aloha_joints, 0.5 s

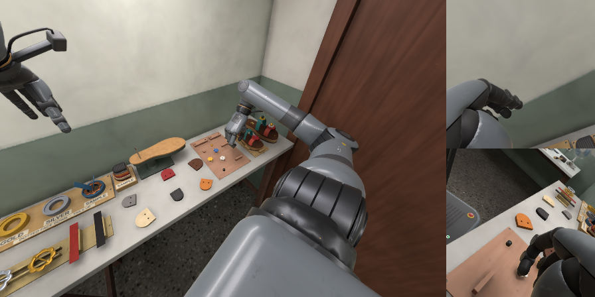R joints -10 72 21 95 111 -101 -83, 387 -501 70, -2 0 -100, 7 100 0, 17, tips 17 23 108, 26 69 109, 6 44 74, -13 40 66. L joints 109 39 -71 72 -101 85 -123, 603 -52 340, 0 0 -100, -100 0 0, 96, tips 17 13 122, 29 -106 123, 6 -107 125, -18 -107 121. Torso joints 523. Camera 102 -63 539, 46 -55 -69, -77 -64 0
[1.898, 0.689, -1.242, 1.264, -1.767, 1.481, -2.150, 1.00, 0.017, 0.013, 0.122, 0.029, -0.106, 0.123, 0.006, -0.107, 0.125, -0.018, -0.107, 0.121, -0.181, 1.253, 0.368, 1.662, 1.929, -1.759, -1.442, 0.18, 0.017, 0.023, 0.108, 0.026, 0.069, 0.109, 0.006, 0.044, 0.074, -0.013, 0.040, 0.066, 0.523]

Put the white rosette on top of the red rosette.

[1.898, 0.688, -1.242, 1.264, -1.766, 1.482, -2.149, 1.00, 0.017, 0.013, 0.122, 0.029, -0.106, 0.123, 0.006, -0.107, 0.125, -0.018, -0.107, 0.121, -0.006, 1.208, 0.140, 1.760, 1.883, -1.768, -1.516, 0.16, 0.017, 0.024, 0.107, 0.026, 0.068, 0.109, 0.006, 0.044, 0.075, -0.013, 0.040, 0.067, 0.523]
